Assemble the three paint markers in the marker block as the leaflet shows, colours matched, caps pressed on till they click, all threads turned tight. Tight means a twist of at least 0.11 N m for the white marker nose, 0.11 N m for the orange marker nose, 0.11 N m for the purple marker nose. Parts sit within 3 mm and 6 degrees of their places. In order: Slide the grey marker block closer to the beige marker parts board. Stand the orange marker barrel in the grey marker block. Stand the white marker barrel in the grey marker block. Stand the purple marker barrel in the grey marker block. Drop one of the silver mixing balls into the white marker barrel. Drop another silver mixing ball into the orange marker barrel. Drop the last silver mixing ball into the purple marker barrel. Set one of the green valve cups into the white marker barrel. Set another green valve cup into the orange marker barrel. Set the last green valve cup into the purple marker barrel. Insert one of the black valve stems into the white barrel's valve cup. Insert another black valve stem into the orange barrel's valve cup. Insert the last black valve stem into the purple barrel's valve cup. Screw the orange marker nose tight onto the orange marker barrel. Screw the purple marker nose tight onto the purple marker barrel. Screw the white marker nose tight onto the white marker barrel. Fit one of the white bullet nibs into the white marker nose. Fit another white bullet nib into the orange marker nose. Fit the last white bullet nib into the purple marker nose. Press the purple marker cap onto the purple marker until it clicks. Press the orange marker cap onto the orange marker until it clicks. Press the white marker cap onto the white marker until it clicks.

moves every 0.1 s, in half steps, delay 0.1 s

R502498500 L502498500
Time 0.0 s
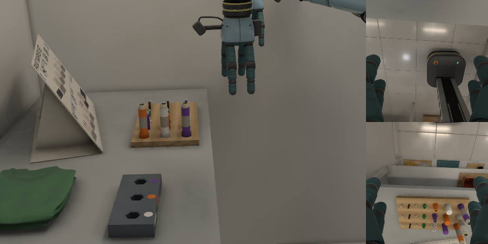C522 R545577607500600500504500400112t519434631i519566631m481566631r481434631e590535667 L524577499500600500496500600111t519566631i519434631m481434631r481566631e589533460

L518500493
L539500480
L568500465
L596498449
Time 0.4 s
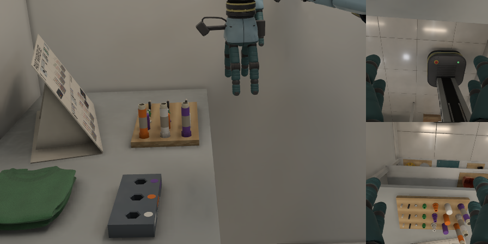C522 R545577607500600500504500400112t519434631i519566631m481566631r481434631e590535667 L527577498500600500496500600111t519566631i519434631m481434631r481566631e590533458

L613498441
L623498436
L625498436
L625498436
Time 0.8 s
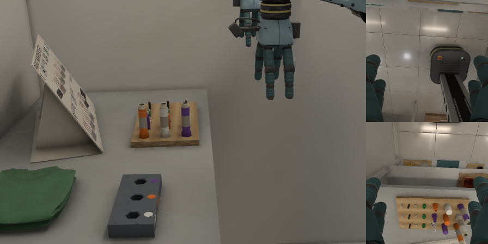C522 R545577607500600500504500400112t519434631i519566631m481566631r481434631e590535667 L544577489499600500496500600111t519566631i519434631m481434631r481566631e603536446

L625500436
L627500436
L627500434
L627500434
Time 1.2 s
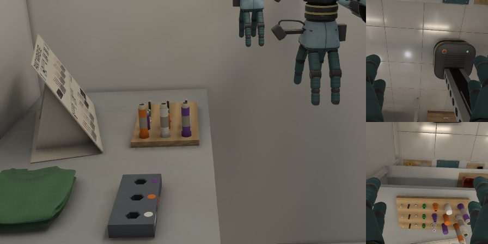C522 R545577607500600500504500400112t519434631i519566631m481566631r481434631e590535667 L563577479499600500496500600111t519566631i519434631m481434631r481566631e620544436

L613500443
L594500454
Re498502498 L572500465e568530499
L547498478
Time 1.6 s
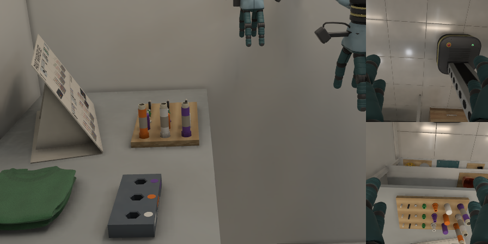C522 R545577607500600500504500400112t519434631i519566631m481566631r481434631e590535667 L581577470499600500496499600111t519566631i519434631m481434631r481566631e638554432

hold
R502500502
hold
hold
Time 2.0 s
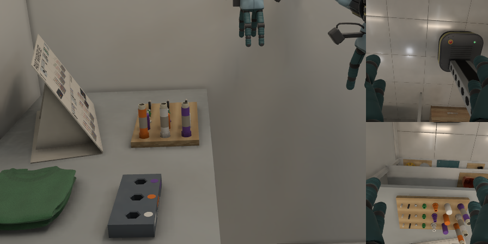C522 R545577607500600500504500400112t519434631i519566631m481566631r481434631e590536667 L585577468500600500496500600111t519566631i519434631m481434631r481566631e643556432

hold
hold
hold
L504498502
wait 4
R502496500 L502494500
R502484500e500482500 L502484500e500484500
R502468502e500466500 L502468500e500466500
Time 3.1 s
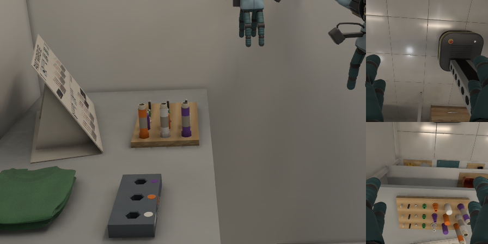C522 R545577607500600500504500400112t519434631i519566631m481566631r481434631e590536667 L585576468500600500496500600111t519566631i519434631m481434631r481566631e643556432

R502448502e500450500 L502450502e500450500
R504434502e500442498 L504434502e494440500
R504434502e500442498 L502432502e494440500
R502438502e500444498 L502436502e494444500
